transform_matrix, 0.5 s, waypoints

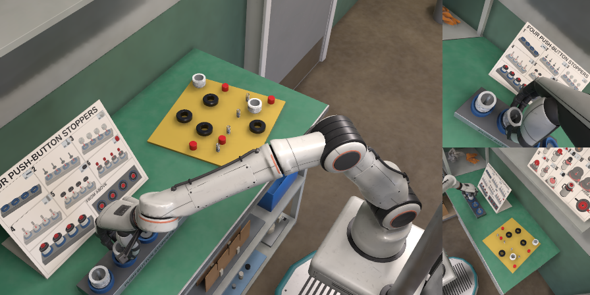R 601 486 82, 2 0 -100, 100 0 2, 41, tips 21 34 177, 34 96 178, 9 97 178, -15 61 79, -31 60 72. Base. Camera 15 884 1201, 38 -56 -74, -83 -56 0
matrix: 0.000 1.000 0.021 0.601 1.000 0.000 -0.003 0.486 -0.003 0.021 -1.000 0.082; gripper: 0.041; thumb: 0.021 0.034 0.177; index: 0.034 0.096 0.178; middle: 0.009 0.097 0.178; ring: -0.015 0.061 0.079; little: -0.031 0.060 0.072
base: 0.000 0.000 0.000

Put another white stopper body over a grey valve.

matrix: 0.000 1.000 0.023 0.600 1.000 0.000 -0.001 0.485 -0.001 0.023 -1.000 0.071; gripper: 0.027; thumb: 0.022 0.044 0.175; index: 0.033 0.092 0.177; middle: 0.009 0.093 0.177; ring: -0.015 0.062 0.079
